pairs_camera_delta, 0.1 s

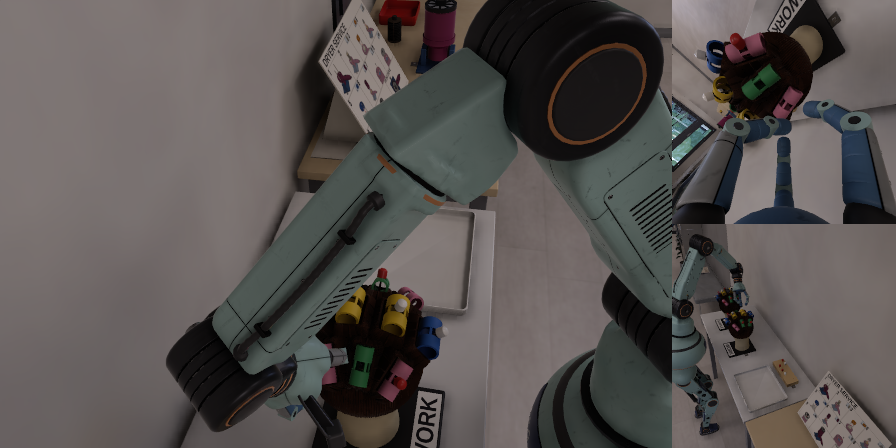R -25 170 740, 27 19 94, -95 23 23, 29, tips 0 1 137, 29 17 147, -29 17 147. Base. Camera 867, -5 -75 -65

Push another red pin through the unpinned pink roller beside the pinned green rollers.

position x=-22 y=-18 z=+9 rotation rx=-1.8 ry=-0.1 rz=+1.2 grip=-2 thumb thumb_x=+0 thumb_y=-20 thumb_z=+10 index index_x=-11 index_y=-6 index_z=+0 middle middle_x=+11 middle_y=-6 middle_z=+0 | base forward=+0 left=+0 turn_left=+0.0
